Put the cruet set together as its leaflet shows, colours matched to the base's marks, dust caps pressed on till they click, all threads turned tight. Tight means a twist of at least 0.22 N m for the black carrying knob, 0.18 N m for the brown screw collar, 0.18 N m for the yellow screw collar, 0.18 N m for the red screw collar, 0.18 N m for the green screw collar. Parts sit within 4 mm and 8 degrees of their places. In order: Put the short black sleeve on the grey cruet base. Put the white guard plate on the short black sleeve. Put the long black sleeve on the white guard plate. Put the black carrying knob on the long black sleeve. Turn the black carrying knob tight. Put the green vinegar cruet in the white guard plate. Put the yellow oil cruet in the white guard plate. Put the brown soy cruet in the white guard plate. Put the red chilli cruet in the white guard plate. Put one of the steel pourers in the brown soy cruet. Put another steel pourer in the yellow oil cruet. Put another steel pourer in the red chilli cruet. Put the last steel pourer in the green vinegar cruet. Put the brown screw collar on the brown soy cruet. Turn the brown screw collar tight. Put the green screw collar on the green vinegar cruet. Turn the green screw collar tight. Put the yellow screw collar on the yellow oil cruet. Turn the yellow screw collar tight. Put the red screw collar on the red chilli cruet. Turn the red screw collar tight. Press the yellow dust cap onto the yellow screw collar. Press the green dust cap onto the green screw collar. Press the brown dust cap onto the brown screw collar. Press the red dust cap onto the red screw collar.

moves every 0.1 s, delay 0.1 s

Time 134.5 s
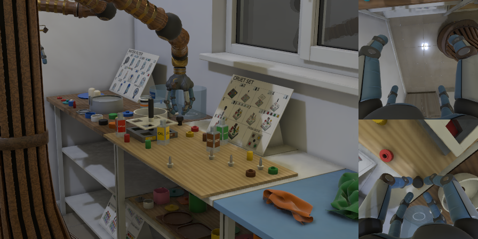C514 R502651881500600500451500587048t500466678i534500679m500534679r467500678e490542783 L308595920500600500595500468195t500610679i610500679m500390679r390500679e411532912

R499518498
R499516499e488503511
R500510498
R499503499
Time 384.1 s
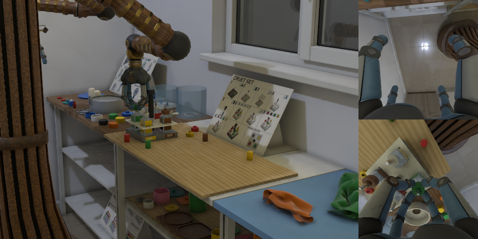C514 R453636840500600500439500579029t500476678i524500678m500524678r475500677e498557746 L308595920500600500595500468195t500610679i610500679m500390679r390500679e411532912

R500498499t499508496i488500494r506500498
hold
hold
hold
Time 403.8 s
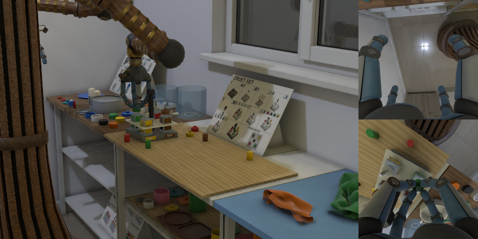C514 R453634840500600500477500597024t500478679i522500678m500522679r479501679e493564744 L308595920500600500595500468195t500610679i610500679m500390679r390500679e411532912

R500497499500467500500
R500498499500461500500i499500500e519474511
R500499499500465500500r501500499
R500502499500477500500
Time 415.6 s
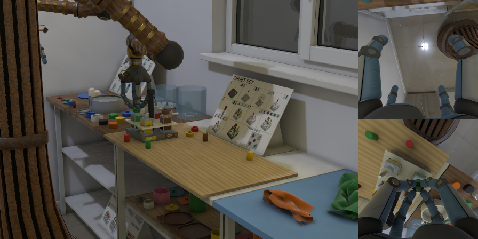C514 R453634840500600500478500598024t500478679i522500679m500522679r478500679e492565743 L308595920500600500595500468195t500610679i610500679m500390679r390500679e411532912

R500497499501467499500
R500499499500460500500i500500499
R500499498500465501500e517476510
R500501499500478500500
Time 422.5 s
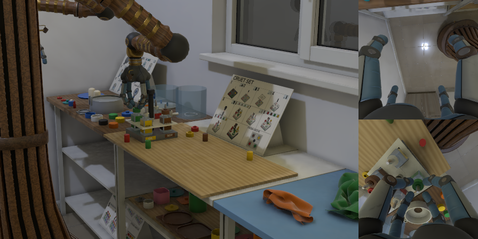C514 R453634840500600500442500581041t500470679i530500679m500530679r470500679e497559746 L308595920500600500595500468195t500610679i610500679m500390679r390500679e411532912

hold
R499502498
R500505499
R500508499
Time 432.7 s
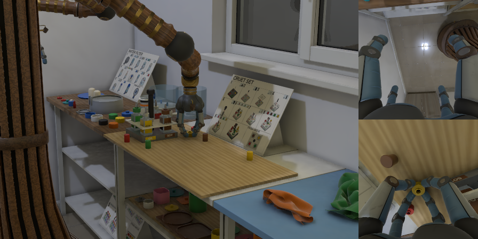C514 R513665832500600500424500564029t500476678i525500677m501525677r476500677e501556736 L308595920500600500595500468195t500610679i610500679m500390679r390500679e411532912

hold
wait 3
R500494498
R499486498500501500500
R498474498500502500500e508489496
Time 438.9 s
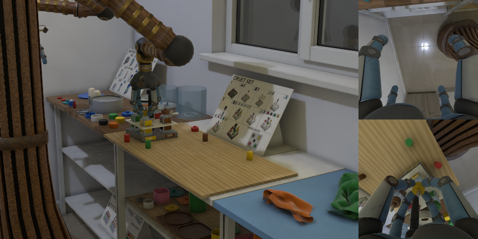C514 R465637819500600500439500579033t500475678i526500677m500527678r474500678e501558721 L308595920500600500595500468195t500610679i610500679m500390679r390500679e411532912

R500500499t500497500i503500500m500503500r497500500
Ri502500500
Rt500497500
Rt500497501i502500501m500501500r498500501
Ri502500501m500501500
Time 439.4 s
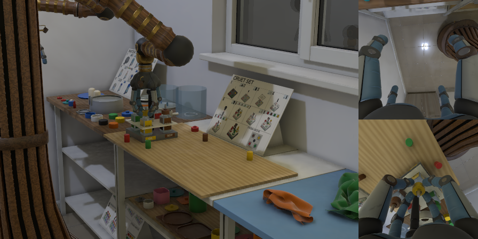C514 R465637819500600500439500579039t500471678i529500677m500530678r471500678e501558722 L308595920500600500595500468195t500610679i610500679m500390679r390500679e411532912

Rt500498501i503500501m500501500r498500501
Rm500501500
R499494499500496500500
R499490499500491500500
R499488499500489500500r499500500
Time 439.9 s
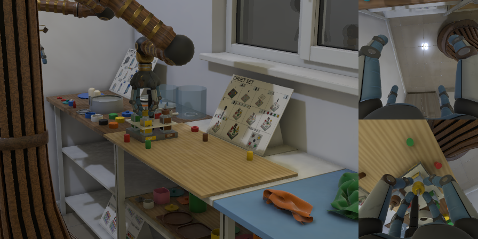C514 R465636819500600500436500576043t500469679i532500679m500531679r469500679e501558722 L308595920500600500595500468195t500610679i610500679m500390679r390500679e411532912

R499489499500490500500
R499493498500494500500
R499497498
hold
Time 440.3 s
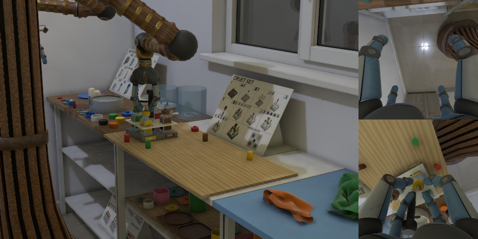C514 R465632819500600500427500568043t500469679i532500679m500531679r468500679e504554723 L308595920500600500595500468195t500610679i610500679m500390679r390500679e411532912

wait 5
R499500498
hold
R500500499
hold
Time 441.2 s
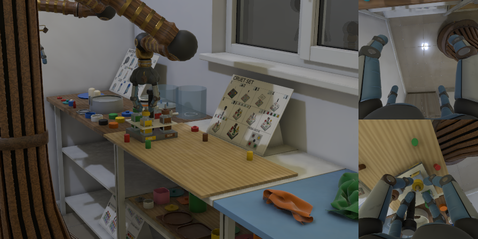C514 R465632819500600500427500568043t500469679i532500679m500531679r468500679e504554723 L308595920500600500595500468195t500610679i610500679m500390679r390500679e411532912

Rt500505500i495500500m500495500r505500500
Ri490500500m500491500r510500500
Rt500505500i495500500m500496500r505500500
Rt500505500i495500500m500495500r505500500
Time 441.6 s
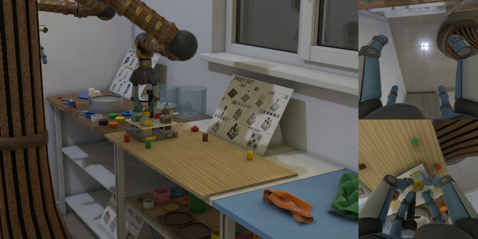C514 R465632819500600500427500568036t500472679i528500679m500528679r472500679e504554723 L308595920500600500595500468195t500610679i610500679m500390679r390500679e411532912

Rt500501500i499500500m500499500r501500500
Rt500503499i494500498m500494498r506500498
Rt500502500i498500500m500498500r502500500
Rt500503499i497500499m500497499r503500499
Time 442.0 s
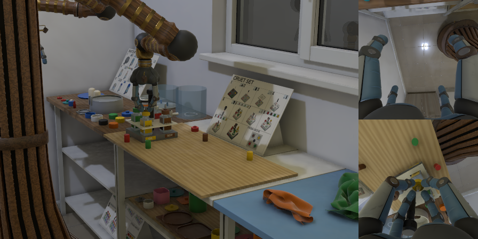C514 R465632819500600500427500568028t500476679i523500679m500523679r477500679e504554723 L308595920500600500595500468195t500610679i610500679m500390679r390500679e411532912

Rt500505498i493500497m500493497r507500497
Rt500501500i499500500m500499500r501500500
Rt500503499i496500498m500496498r505500498
Rt500498501i504500502m500504502r496500502
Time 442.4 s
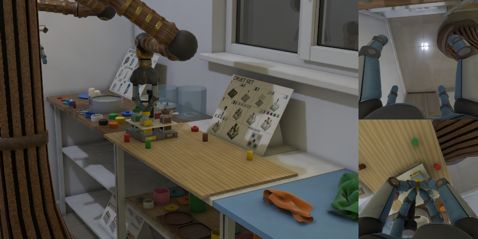C514 R465632819500600500427500568018t500480677i518500677m500518677r482500677e504554723 L308595920500600500595500468195t500610679i610500679m500390679r390500679e411532912

Rt500498501
hold
R499502498t500499501
R499505498
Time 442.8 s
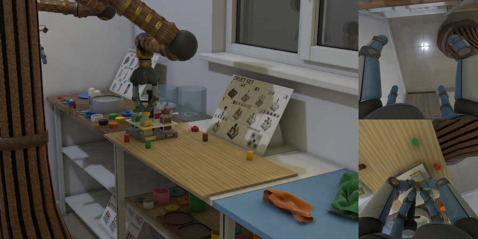C514 R465632819500600500427500568024t500478679i521500678m500521678r479500678e504554723 L308595920500600500595500468195t500610679i610500679m500390679r390500679e411532912

R500506499500511500500
R500505498500530500500
R499504498500540500500m499501501r498499502
R499504498500538500500
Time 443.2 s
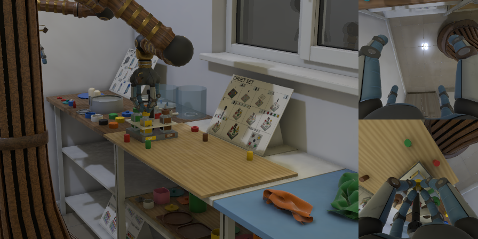C514 R465633819500600500450500586024t500478679i522500678m501521678r480501678e500558721 L308595920500600500595500468195t500610679i610500679m500390679r390500679e411532912

R499502498500526500500m498501501
R499498498499512500500i500500501m498501501r497498502
R500497498499492500500r497498502
R500498499500470500500r498499501e521476508
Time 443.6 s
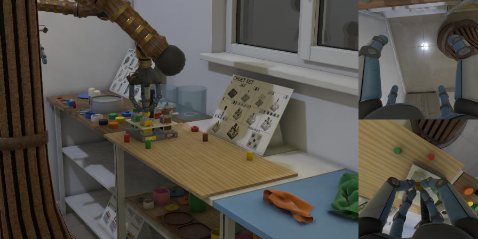C514 R465633819500600500477500597025t500478679i522500679m499522679r478500679e493567719 L308595920500600500595500468195t500610679i610500679m500390679r390500679e411532912

R500498499500461500500m501500500r500501500
R500498499500463500500
R499501498500474501500r501501499
R499505498500489501500
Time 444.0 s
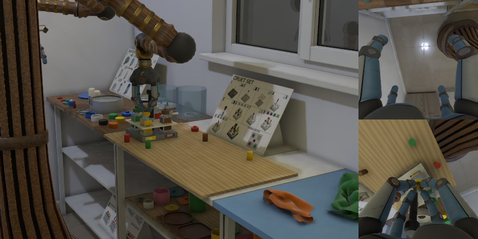C514 R465632819501600500434501575025t500478679i522500679m500522679r477500680e502556723 L308595920500600500595500468195t500610679i610500679m500390679r390500679e411532912

R500506498500509500500
R500504498500530500500
R500504498500540500500i500501499m499499500
R499504498500539500500r500499501
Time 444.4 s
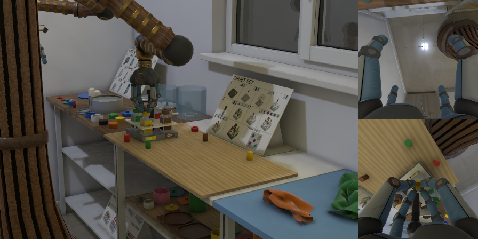C514 R465633819500600500449500586025t500478679i522499679m501522679r478501678e500558721 L308595920500600500595500468195t500610679i610500679m500390679r390500679e411531912

R499502498500528500500
R499498498
R500497498500492500500m498499499r500498501
R500497498500471500500e522477508
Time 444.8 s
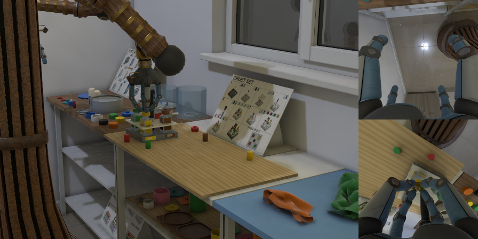C514 R465633819500600500476500597024t500478679i522500679m500522679r478500679e493566719 L308595920500600500595500468195t500610679i610500679m500390679r390500679e411532912

R500498499500461500500m500500499r501500500
R500499499500463500500m501501500r500501499
R499501499500475500500
R499505499500489500500
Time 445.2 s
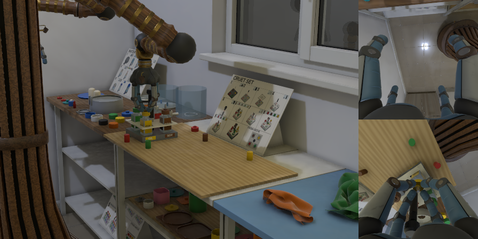C514 R465633819500600500431500572024t500478679i522500679m500521678r479500679e503556722 L308595920500600500595500468195t500610679i610500679m500390679r390500679e411532912

R500506498500508500500
R500504497500531501500m500500501
R500504498500541501500i500500501
R499504498500538500500m499500501r499499502
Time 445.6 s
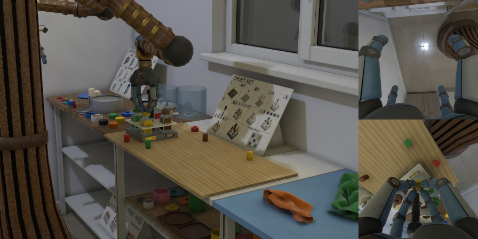C514 R465633819500600500450500586024t500478679i522500678m501522679r479501678e500559721 L308595920500600500595500468195t500610679i610500679m500390679r390500679e411532912

R499502498500527500500
R499498498500513500500
R499497498499493500500m499500500
R500498498499471500500r499498501
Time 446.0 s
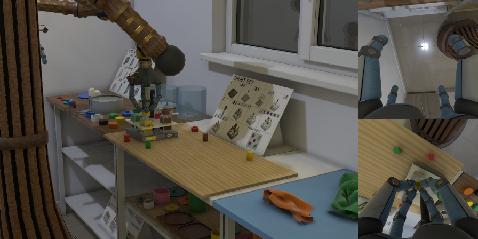C514 R465633819500600501479499598024t500478679i522500679m500522679r478501679e493567719 L308595920500600500595500468195t500610679i610500679m500390679r390500679e411532912

R500498498500461500500r500499500e526469510
R500498499500463500500r501500499
R500501499500474500500
R499505499501489500500
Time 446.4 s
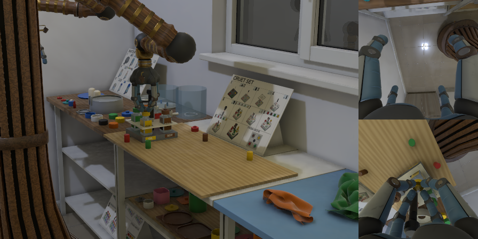C514 R465633819501600499431501572024t500478679i522500679m500522679r478499679e502556723 L308595920500600500595500468195t500610679i610500679m500390679r390500679e411532912

R499506498501509500500
R500505497500531501500i500500499
R500504497500540501500m500501500
R499504498500538500500r499501501
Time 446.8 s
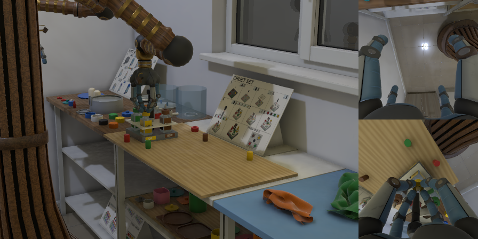C514 R465633819500600500449499586024t500478679i522500679m500522679r479500678e500559721 L308595920500600500595500468195t500610679i610500679m500390679r390500679e411532912

R499502498499527500500
R499498498499513500500
R499497498500493500500
R499497498500471500500
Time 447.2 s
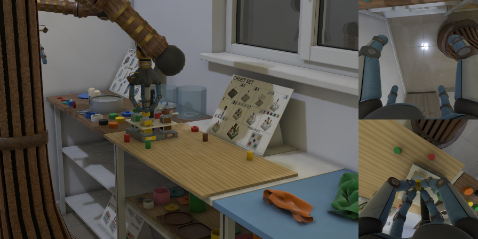C514 R465633819500600500476500597024t500478679i522500678m500522679r478501679e493567719 L308595920500600500595500468195t500610679i610500679m500390679r390500679e411532912

R500498499500461500500r500499500e527470511
R500499499500463500500
R500501499500474500500
R500505499
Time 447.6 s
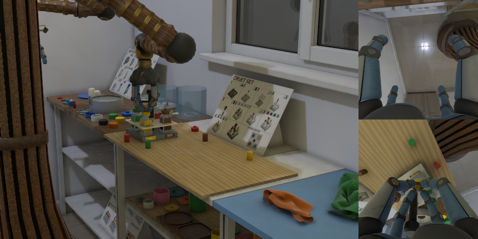C514 R465633819501600500430500572024t500478679i522500678m500522679r478500679e503556722 L308595920500600500595500468195t500610679i610500679m500390679r390500679e411532912

R500506498500509500500
R499504497500530500500
R499504498500541500500i500500501
R500504498500539500500r501500500
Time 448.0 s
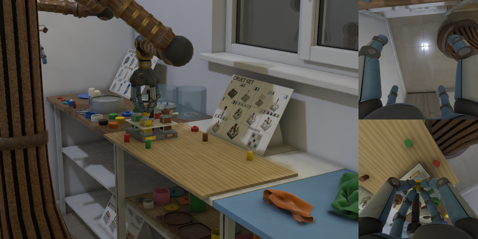C514 R465634819500600500449500586024t500478679i522500678m500522678r478500679e500559722 L308595920500600500595500468195t500610679i610500679m500390679r390500679e411532912

R500501498500527500500m500500501
R499498498500512500500r501499500
R499496498500493500500
R499497498500471500500i500501500m499499500r501499499
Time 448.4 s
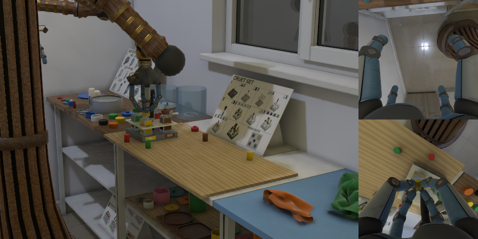C514 R465633819500600500478500598025t500478679i522500679m500522679r478501679e493567719 L308595920500600500595500468195t500610679i610500679m500390679r390500679e411532912

R500499499500461500500
R500499499500463500500e523471510
R500501498500474500500
R500505498500489500500
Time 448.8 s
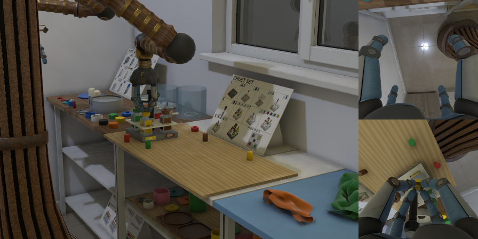C514 R465633819501600500431501572024t500478679i522500679m500522679r479500678e502556722 L308595920500600500595500468195t500610679i610500679m500390679r390500679e411532912

R499506498
Rm500501500r499501501
R500504498m501501500
hold
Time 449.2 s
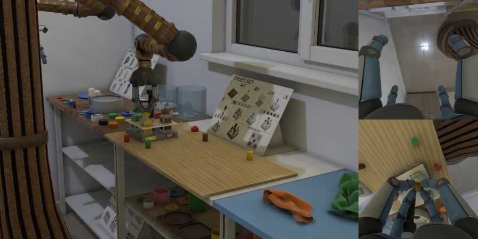C514 R465633819501600500427500568023t500478679i522500679m499521678r479499678e504554723 L308595920500600500595500468195t500610679i610500679m500390679r390500679e411531912

Ri500499500
R499504498500511501500m501501501r498501502
R499504498500531501500r498502502
R499504497500541500500i499500499
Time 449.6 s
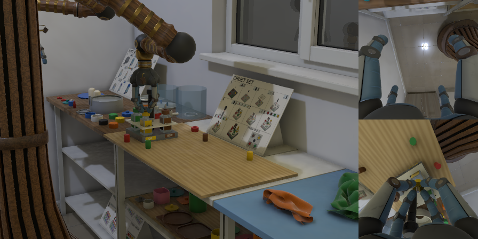C514 R465634819500600501431500573024t500478679i522499679m501521678r480500678e503556722 L308595920500600500595500468195t500610679i610500679m500390679r390500679e411532912

R499504497499538500500m499502501r497501503
R499502498499527500500
R499499498499513500500i499501500m498501501r497499503
R500497498500493500500i500501500
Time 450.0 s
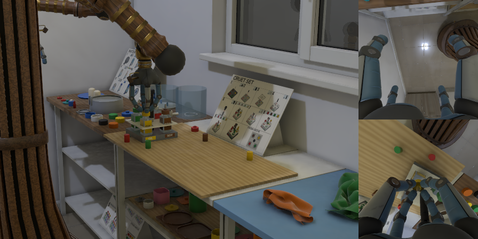C514 R465633819500600500478500598025t500478679i522499678m501523679r479502679e493566719 L308595920500600500595500468195t500610679i610500679m500390679r390500679e411532912

R500498499500471500500m499499500r497497501
R500499499500461500500m500499499
R500499499500463501500r501499498
R499501498500474501500e516480508
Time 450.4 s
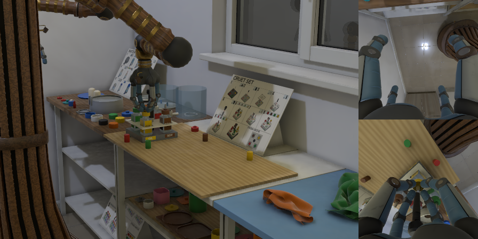C514 R465633819501600500439500579024t500478679i521500678m500522679r476500680e500560721 L308595920500600500595500468195t500610679i610500679m500390679r390500679e411532912

R499505498500489500500
R499506498500509500500
R500504498500531500500i500500501
R500504498500541500500
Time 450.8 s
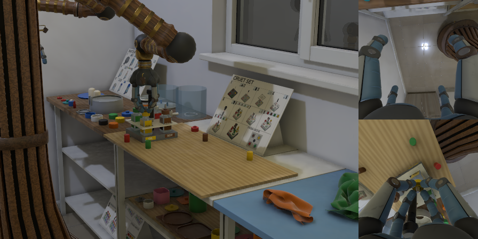C514 R465634819500600500436500577024t500478679i522500678m500522678r478500679e503556722 L308595920500600500595500468195t500610679i610500679m500390679r390500679e411532912

R500504498500538500500
R500502498500527500500i501501501
R499498498500513500500m499500501
R499496498500493500500r501500501
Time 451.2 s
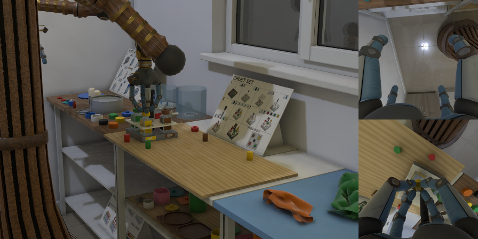C514 R465633819500600500478500598024t500478679i521500679m500522679r478500679e494566719 L308595920500600500595500468195t500610679i610500679m500390679r390500679e411532912

R500497498500470500500r501500500
R500499499500461500500
R500499499500464500500
R500501498500474500500
